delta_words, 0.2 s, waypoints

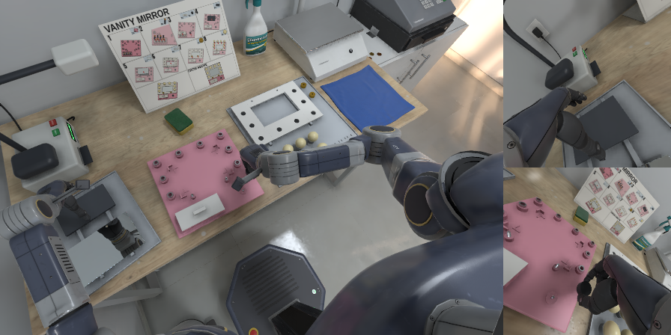R 16 666 317, -1 100 0, -50 0 87, 13, tips 15 26 124, 16 65 125, 6 45 63, -10 42 56, -22 41 51. L -484 670 207, 1 100 0, 64 0 -77, 96, tips 15 12 123, 21 -106 124, 4 -106 125, -13 -107 122, -28 -104 102. Base. Camera 1611, 3 90 44, 100 -3 0

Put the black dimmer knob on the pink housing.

R left 16 down 2 near 39 tipaway 0 close 13t502520494i503481494m500500500r500500500l501499501 L right 0 B500500500
